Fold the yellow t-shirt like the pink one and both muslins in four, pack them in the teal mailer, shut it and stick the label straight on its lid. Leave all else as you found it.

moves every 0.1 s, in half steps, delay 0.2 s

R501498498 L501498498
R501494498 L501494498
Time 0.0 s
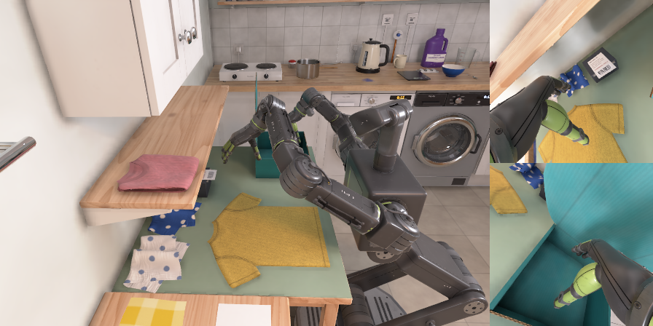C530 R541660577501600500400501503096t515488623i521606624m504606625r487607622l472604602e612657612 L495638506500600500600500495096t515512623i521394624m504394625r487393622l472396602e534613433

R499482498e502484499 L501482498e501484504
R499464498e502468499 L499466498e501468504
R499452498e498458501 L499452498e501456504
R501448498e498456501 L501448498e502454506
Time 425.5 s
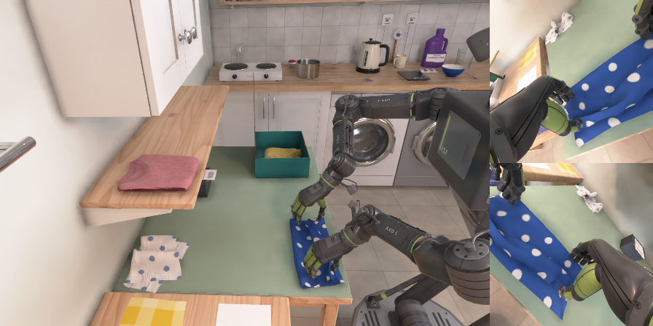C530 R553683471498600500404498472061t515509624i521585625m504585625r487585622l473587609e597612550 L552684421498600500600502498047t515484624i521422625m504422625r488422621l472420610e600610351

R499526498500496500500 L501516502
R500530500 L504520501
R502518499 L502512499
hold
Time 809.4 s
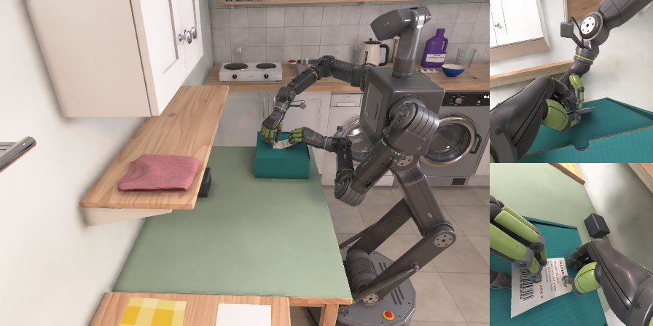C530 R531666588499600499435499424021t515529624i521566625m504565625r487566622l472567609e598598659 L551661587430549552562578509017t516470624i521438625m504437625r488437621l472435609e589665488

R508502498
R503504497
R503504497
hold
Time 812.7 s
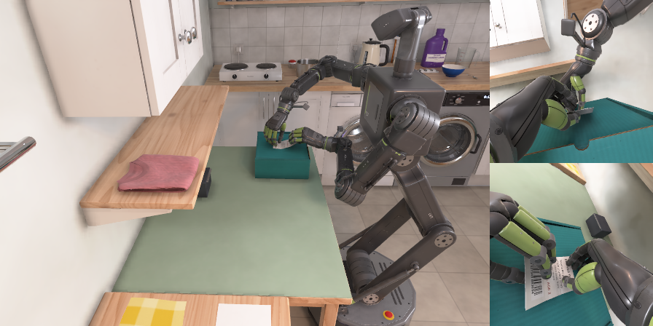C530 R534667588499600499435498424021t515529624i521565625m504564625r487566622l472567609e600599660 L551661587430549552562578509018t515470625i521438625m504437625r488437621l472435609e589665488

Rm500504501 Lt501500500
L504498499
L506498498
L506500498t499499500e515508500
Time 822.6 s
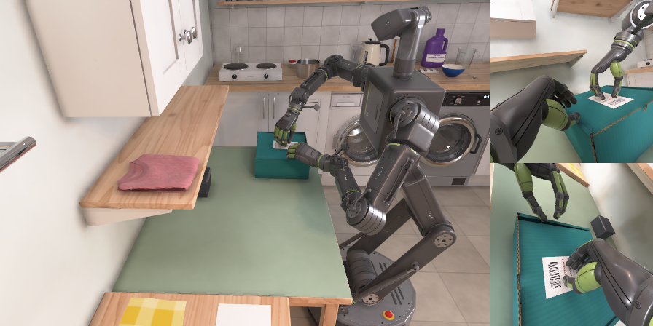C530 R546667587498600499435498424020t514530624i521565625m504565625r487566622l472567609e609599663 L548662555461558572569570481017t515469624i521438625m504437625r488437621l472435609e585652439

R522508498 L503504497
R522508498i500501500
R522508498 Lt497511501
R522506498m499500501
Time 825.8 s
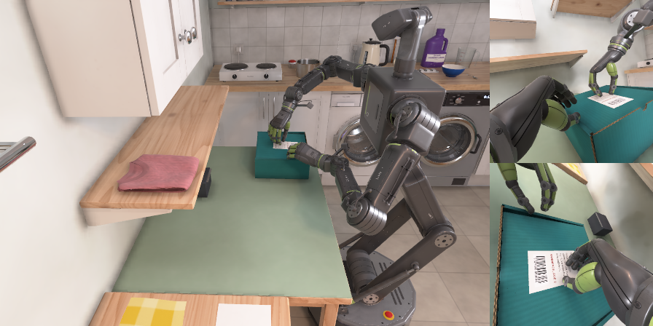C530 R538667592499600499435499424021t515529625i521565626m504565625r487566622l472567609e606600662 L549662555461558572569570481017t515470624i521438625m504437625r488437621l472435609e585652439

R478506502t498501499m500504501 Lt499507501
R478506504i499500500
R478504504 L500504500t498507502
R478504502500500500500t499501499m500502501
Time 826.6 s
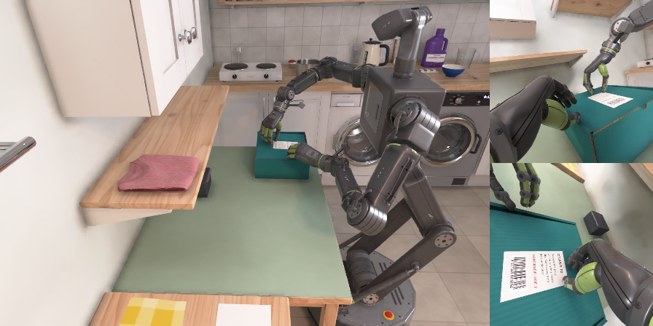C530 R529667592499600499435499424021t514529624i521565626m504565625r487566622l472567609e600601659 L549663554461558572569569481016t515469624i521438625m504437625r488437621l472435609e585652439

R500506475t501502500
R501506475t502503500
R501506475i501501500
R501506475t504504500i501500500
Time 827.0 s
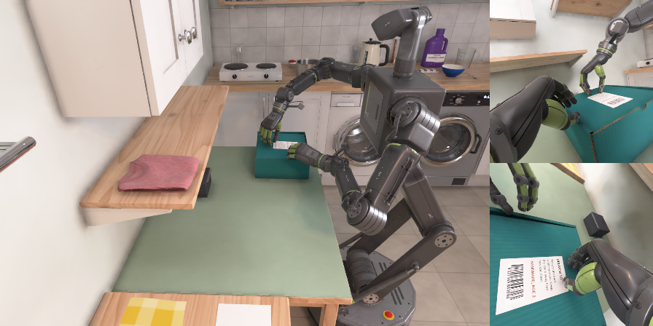C530 R528667588499600499435499424022t513528624i521565625m504565625r487566622l472567609e597601658 L549663555461558572569569481016t515469624i521438625m504437625r488437621l472435609e585652439

R507506479
R515508488t504503500i500499500
R523508494
R528508497
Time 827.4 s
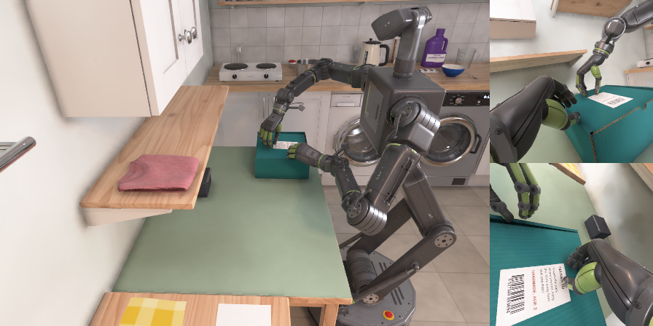C530 R529667584499600499435499424021t514529624i521565625m504565625r487566622l472567609e595601657 L549663554461558572569569481016t515469624i521438625m504437625r488437621l472435609e585652439

R530508496t502499501m501501501
R530508496m501500501 Lt497507501
R529508498t501498501m501499501
R532510495t500497500m501497500
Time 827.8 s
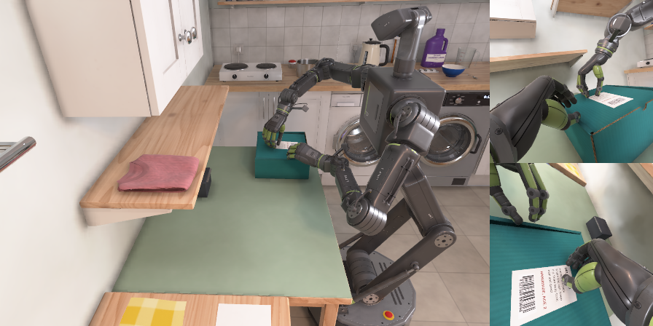C530 R533667583498600499435498424019t516532624i521565625m504567626r487566622l472567609e597602658 L549663554462558572570569481016t516469624i521438625m504437625r488437621l472435609e585652438

R532510495t499497500m501497500
R534510495t498497500m501496500 Lt496507501
R534510495
R534510495t497498500m501496499 L499504498
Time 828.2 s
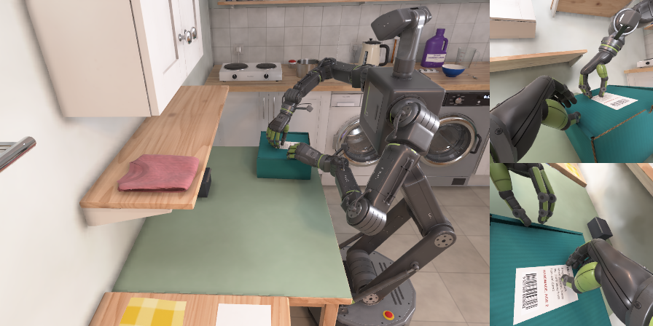C530 R537667583497600499435497424021t518530624i521565625m504568626r487566622l472567609e600602660 L549663555462558572570569481017t516469624i521438625m504437625r488437621l472435609e585652439

R532510497m501496499 Lt497504500
R531510498t497498500m501495499 Lt496503500
R532510497 Lt496502500
R532510497m501494499 L499504498t496501500
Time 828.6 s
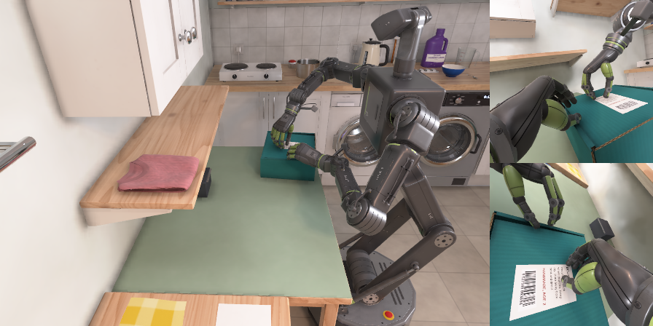C530 R542667583498600498435497424022t516529624i521565625m504567626r487566622l472567609e603602661 L549663555462558572570569481019t516472625i521438625m504437625r488437621l472435609e585652439

R532510497t497498501
R532510495m501494499 Lt496501500
R534510497t496498501m501494498 Lt496500500
R534510497m501493498 L499502496
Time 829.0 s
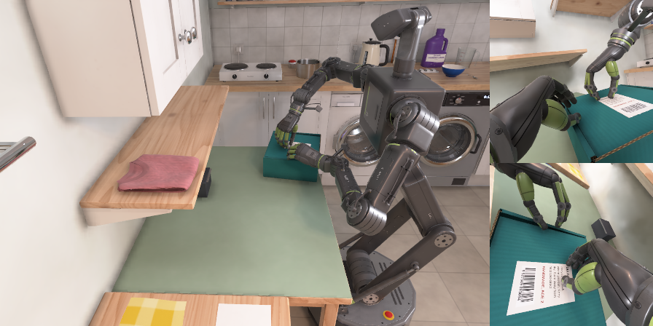C530 R547667582498600498435497424022t516529624i521565625m504567626r487566622l472567609e606601662 L549663555462558572570569481019t515471625i521438625m504437625r488437621l472435609e585653439

R532510495t496498500
R532510495m502492497 L499502496
R532510497 L499504498t497501499
R532508497m502491497
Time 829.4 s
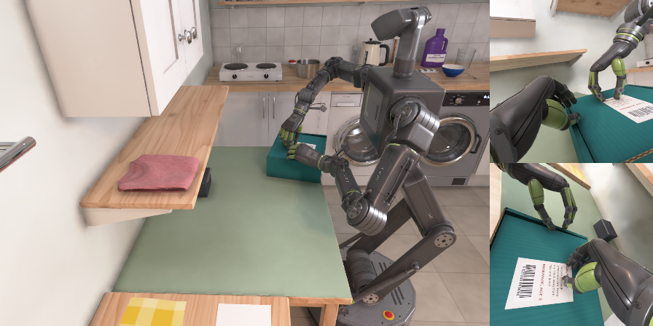C530 R552667582498600499435498424022t515529625i521565625m503567626r487566622l472567609e609601663 L549663555462558572570569481017t515470625i521438625m504437625r488437621l472435609e586653439

R528508497
L499502496
Rm501492497 Lt496503501
L499504496
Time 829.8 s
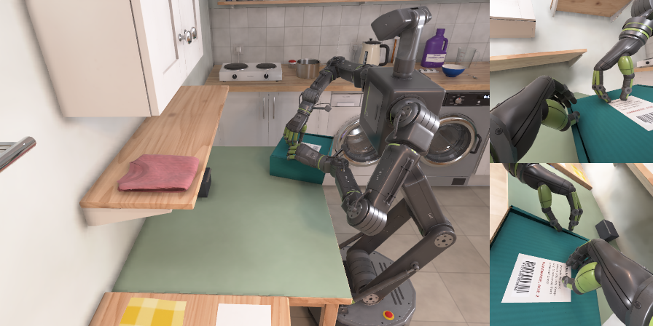C530 R557667582498600499435498424022t515528625i521565625m505566626r487566622l472567609e612601663 L549664555462558572570569481015t515468623i521438625m504437625r488437621l472435609e586653439

Rm500492496
hold
Lt496504501
Rm500503501 L497504497
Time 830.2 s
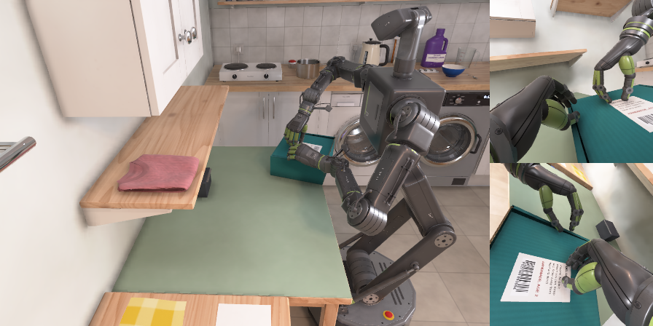C530 R557667581499600499435498424020t514529624i521565625m505562624r487566622l472567609e612601663 L549664555462558572570569481015t515468624i521438625m504437625r488437621l472435609e586653439

R502508499502500499500m499506503 Lt496505501
R500508500503500497500t500497501m499506503 L497506497
R500506500503500497500t501497501 L497508497t496505501
R500506500503500497500 Lt496506501
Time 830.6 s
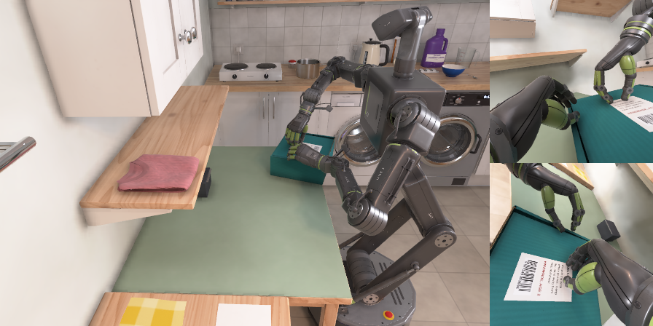C530 R558667581499600500435499424019t512530624i521565625m504563625r487566622l472567609e612601663 L549664555462558572569569481015t515467624i521438625m504437625r488437621l472435609e586653439

R500506500503500497500t502497500
R500506500505500495500 Lt495508501
R496508501t502499500m500502501 L495508497500498500500
R492508502503498497500t501501500i499501500m500503501 L491508498500496500500
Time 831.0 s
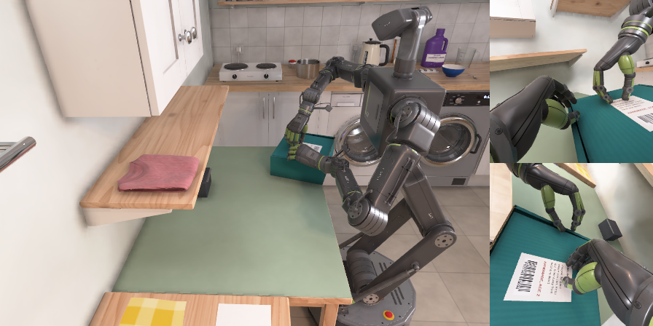C530 R558667581501600501436502424022t514528624i521564625m504563625r487566622l472567609e610601663 L549664555462558572570569481014t516467624i521438625m504437625r488437621l472435609e586653439

R488508503502496499500 L489508499498494501500t494509501
R485506504502496499500t500502500i499502501m500504501 L487508499
R485506504502496499500t500501500i500503501 L485508500500496500500
R483508505502496499500 L484508500500494500500t493509500
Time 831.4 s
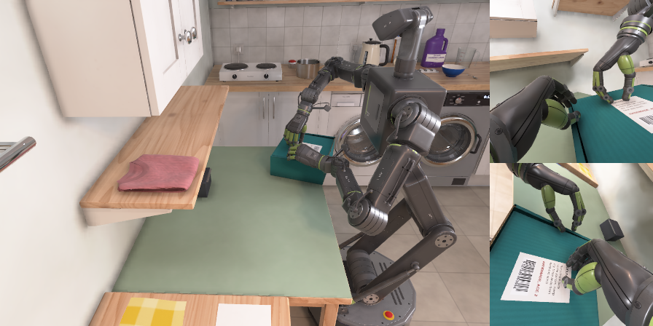C530 R557667581502600502437503422020t515528624i521563624m504563624r487566622l472567609e609601662 L549664555460558571570569483015t516468624i521438625m504437625r488437621l472435609e586654440

R485508504502496499500i500504501m500503501 L487508499
R486508504502496499500i500505502m500503502 L489508499498494501500
R485508504502496499500 L487510499498494501500t493509501
R483506505502496499500i500506502 L485510500498494501500
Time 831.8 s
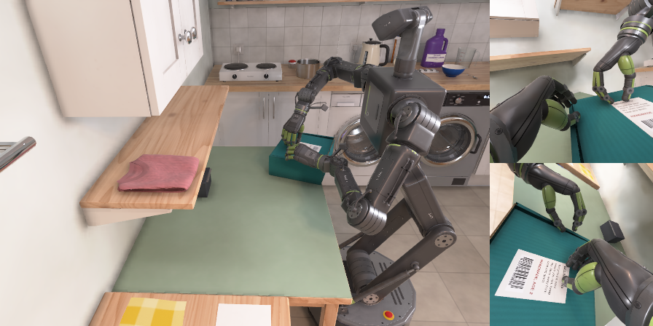C530 R554667582502600502440503420020t515529624i521562624m504564624r487566622l472567609e607601662 L547664555458558570570569485016t516469624i521438625m504437625r488437621l472435609e586654441

R480508503502496499500i500507502m500504502 L483510498
R480508503i500507502 L485508500500496500500
R485508504502498499500
Ri500506501
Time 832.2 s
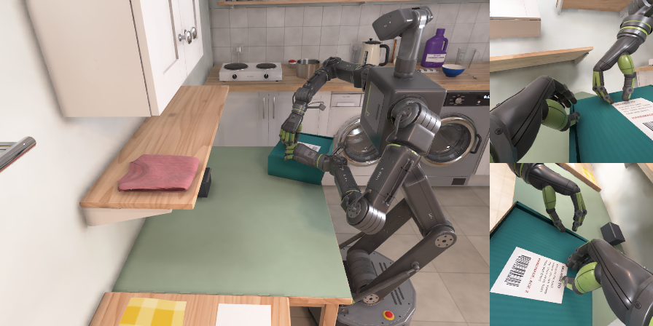C530 R551667582502600503443503418020t515529624i521563625m504564625r487566622l472567609e606601662 L545664555456558568571569487017t515469624i521438625m504437625r488437621l472435609e586655442

Ri500506501
hold
Ri500506501m499504502 Lt494508502
R497506503
R497498505 L493504498
R498490507498502501500 L493500496t495509501
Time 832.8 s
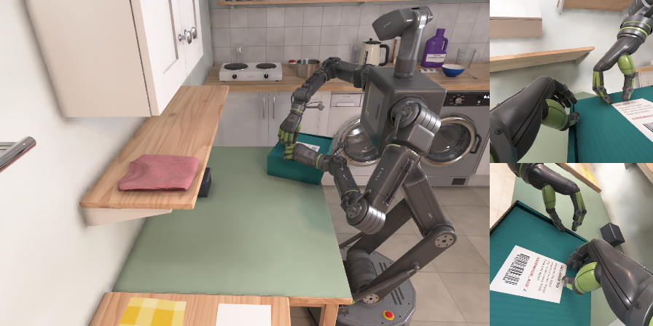C530 R550667582502600503443503418021t515529624i521565626m504565625r487566622l472567609e605601661 L544664555455558568571569488016t514468624i521438625m504437625r488437621l472435609e586655443

R499484504i500500499 L493498496
R503480503499500502500i500496499m500498499 L495496495
R502480501499500502500i500496499m500497498 L497494495
R508482508497500503500i500497500 L498494492500502500500
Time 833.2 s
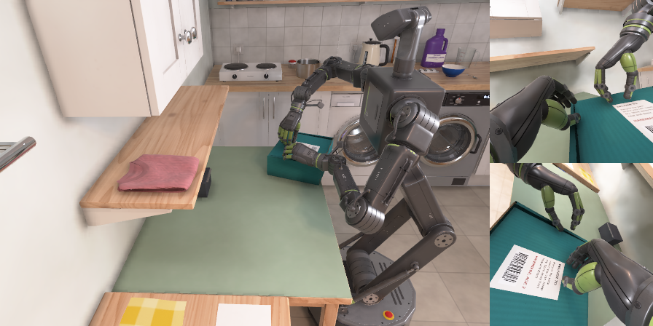C530 R550665583501600501443502418025t515529624i521569626m504568627r487566622l472567609e607601662 L544663555455558568571569488019t514471625i521438625m504437625r488437621l472435609e586655442

R522488529493500504500 L501496487t497503500
R535494546491502506500i500499500 L504498482500502500500t498501500
R541496553491502506500 L505500482498502501500t499500499
R541496551491500506500 L504500482499504502500t499499499
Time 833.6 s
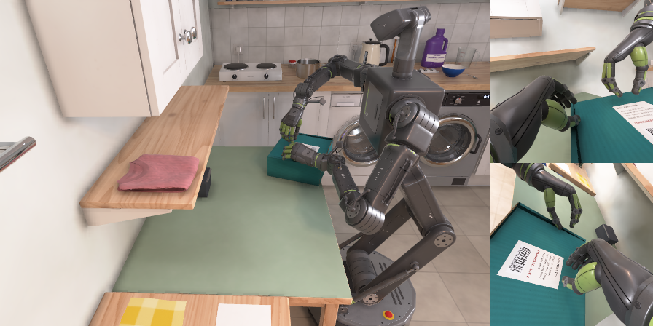C530 R553662588498600497443497418022t515529624i521565626m504565625r487566622l472567609e614599664 L543662553456558568571569487022t512474625i521438625m504437625r488437621l472435609e585654441

R538498550491500506500 L501502481501504502500t500498499
R538498550491502506500 L501502481t500498500
R539498552493502506500 L501500481500502500500t499498500
R539498552493500506500 L501500481500502500500
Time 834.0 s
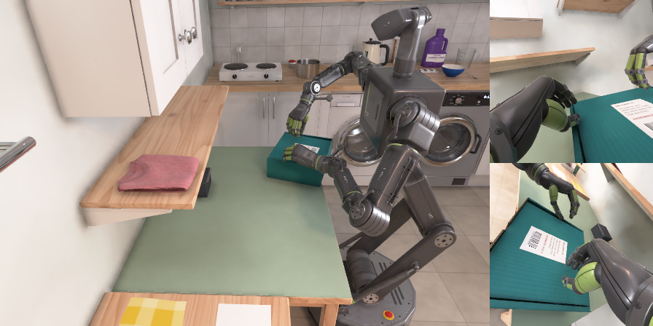C530 R561661599493599490442488419022t515529624i521565625m504565625r487566622l472567609e634596666 L544663550457558569570569485019t514471624i521438625m504437625r488437621l472435609e587652437

R539496552491500506500e574496484 L501500481500504500500e499486482
R539496552491500506500 L503500481t499500500e499484482
R538498550491500506500 L503500481500502500500
R538498550491500506500 L502502483500502500500
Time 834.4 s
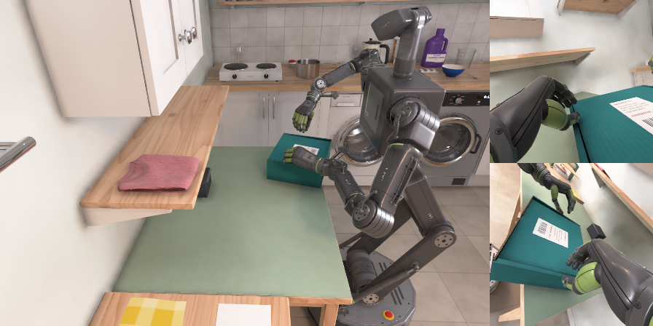C530 R569661611488598484442480421022t515529624i521565625m504565625r487566622l472567609e651593663 L544663547459558570570569483016t515469624i521438625m504437625r488437621l472435609e588650433

R538498550491500506500 L502502483500504500500
R532502543493500506500 L502506483
R521514523495502503500 L502518491500504500500
R510522508496502501500 L499530498500504500500t498503501
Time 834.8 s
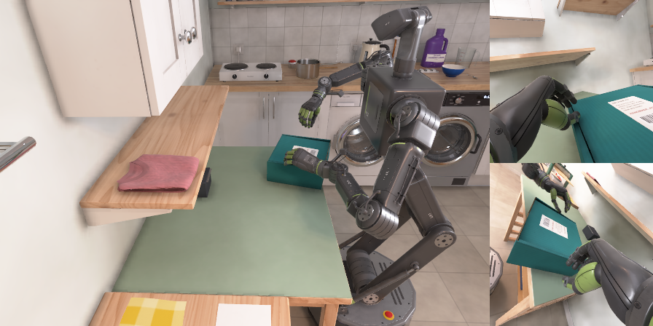C530 R577661622483596477443471423022t515529624i521565625m504565625r487566622l472567609e665594658 L544663543460558571570569482015t515468624i521438625m504437625r488437621l472435609e589647429

R505526503496500501500 L498538501499504498500t496507502
R503528503497500503500 L496544501499506498500t494512503
R503528503497500503500 L496552501498506499500t491517503
R501526502 L495558503t489523504
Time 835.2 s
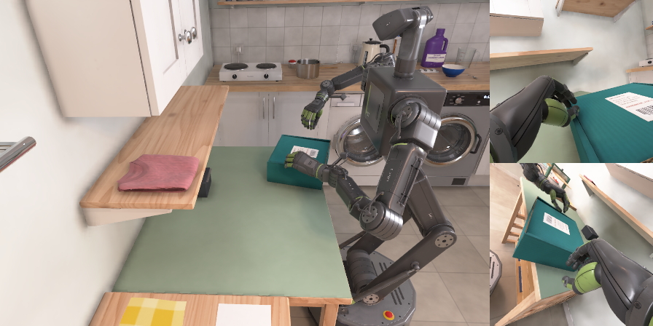C530 R580665624480595474443467425022t515529624i521565625m504565625r487566622l472567609e667597656 L545666543462558573569570480003t520456621i521438625m504437625r488437621l472435609e591648428

R495524497498500501500 L494562508t487529505
R492502502500500500500 L492502502500500500500t484534506i500501500m500504500r500501500l500501500
R493492504 L492502502t482539507m500506500
L495508503t483538505m500504500
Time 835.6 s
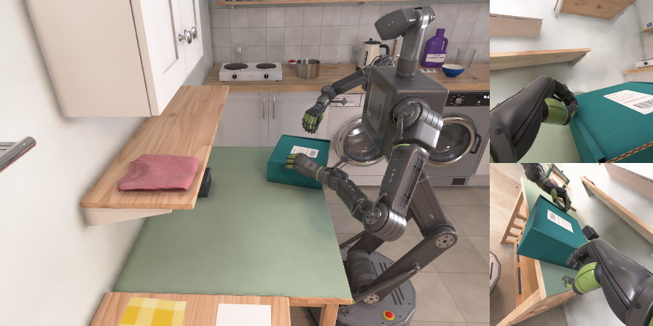C530 R581670624479594472443465426022t515529624i521565625m504565625r487566622l472567609e666599657 L546667543463557573568571479000t523449618i521437625m504434625r488437621l472435609e592648428

Lt485533502m500501500
Lt484534502m500499500
Lt485535501
L499522496t485535501
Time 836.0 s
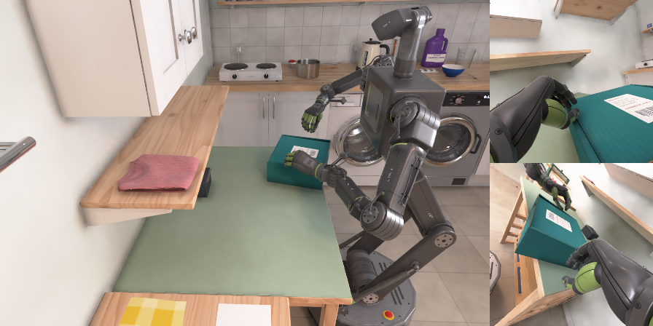C530 R580669625479594473443465425022t515529624i521565625m504565625r487566622l472567609e667599656 L545665544463557574568571479008t517462622i521438625m504440625r488438621l472436609e592648428

L499520496t485536501
L499518496
L499518496t485536500
L501518496
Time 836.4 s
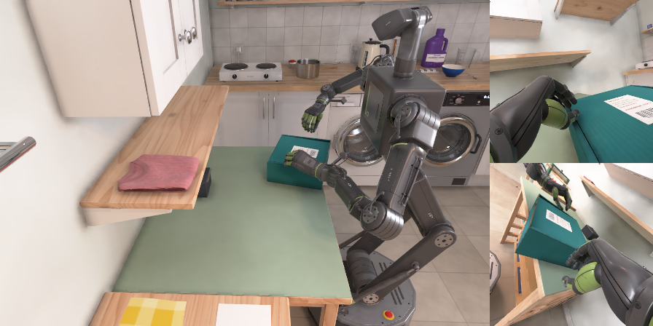C530 R580669625479594473443465425022t515529624i521565625m504565625r487566622l472567609e668599656 L545664544463556574567571480011t516465623i521438625m504439625r488438621l472436609e591648428

L501518496
L501518496
L499516496
hold
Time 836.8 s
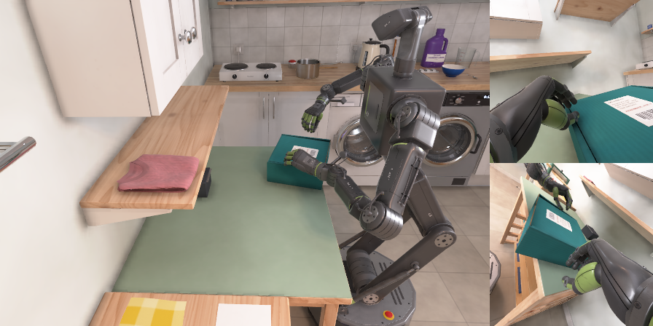C530 R580669624479594473443466425022t515529624i521565625m504565625r487566622l472567609e668599656 L545664544463556574567571480014t514467624i521438625m504439625r488438621l472436609e591648428

L501516496t488532499
L501512496
L501508496t489530500
L503504495t491528500e494494500
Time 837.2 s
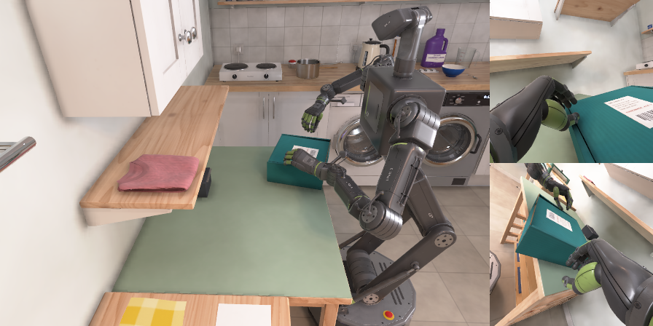C530 R580669624479594473443466425022t515529624i521565625m504565625r487566622l472567609e668599656 L544663544463556574567571480016t513470624i521438625m504439625r488438621l472436609e591648428

L503500495t492525500
L501496496t493522499
L501492498t494517499
L500490500t496512500
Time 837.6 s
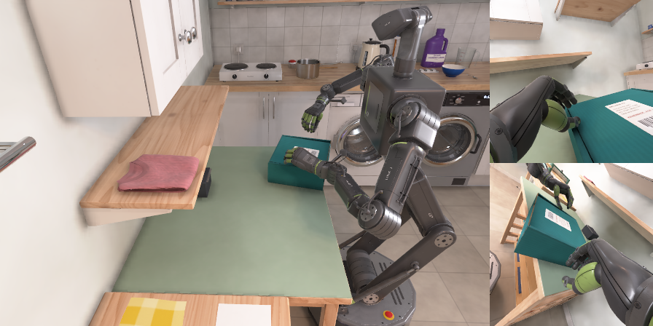C530 R580669624479594473443466425022t515529624i521565625m504565625r487566622l472567609e668599656 L545661544463556574567571480025t511478626i521438625m504439625r488438621l472436609e589646427

L500488500t497506500
L500490500t500501500
Lt502495500
Lt506484500
